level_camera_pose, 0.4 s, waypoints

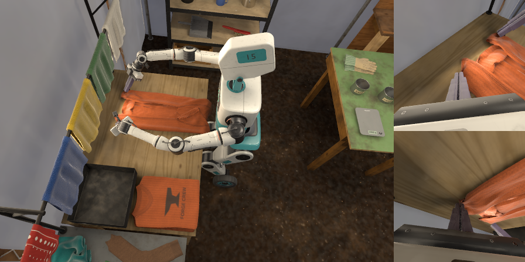R -392 1470 1049, -46 78 -42, 58 -9 -81, 2. L -413 1471 784, -38 78 49, 71 -9 70, 2. Base. Camera 2304, 5 89 45, 100 -6 0
R402868512454578458558491419002 L397868446462578549571491570002 B500500500

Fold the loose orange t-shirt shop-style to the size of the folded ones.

R400865515451575456555488417001 L394866444459575552569488571000
